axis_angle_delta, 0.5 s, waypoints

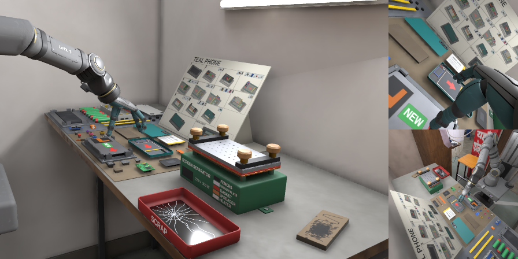R 490 13 60, 0 1 -100, 100 0 0, 81, tips 13 -11 103, 18 89 104, 3 89 105. Base. Camera 98 -946 353, 53 80 -26, 84 -54 4

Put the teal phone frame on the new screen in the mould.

position: 6.5 -2.8 -2.3; rotation: -0.88 0.25 -0.40 0.9; thumb: 0.0 0.0 0.0; index: 0.0 0.0 0.0; middle: 0.0 0.0 0.0
base: 0.0 0.0 0.0
